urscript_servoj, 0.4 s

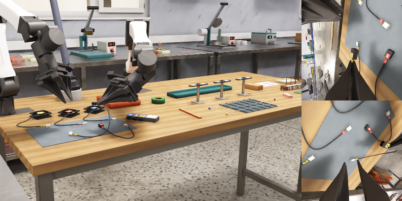R joints 12 -12 125 37 90 60, 359 -195 96, 48 11 -87, 63 65 43, 22. L joints 33 51 61 28 41 45, 447 -124 90, -5 -86 -50, 9 49 -86, 3. Camera 1400 -715 369, -74 63 -24, 64 76 1
servoj([0.2154, -0.2113, 2.1871, 0.6516, 1.5660, 1.0467]) # right
rq_move(180) # right
servoj([0.5677, 0.8864, 1.0661, 0.4894, 0.7123, 0.7799]) # left
rq_move(244) # left

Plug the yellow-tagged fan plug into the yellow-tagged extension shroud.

servoj([0.0751, -0.2306, 2.2190, 0.7583, 1.4738, 1.3217]) # right
rq_move(255) # left
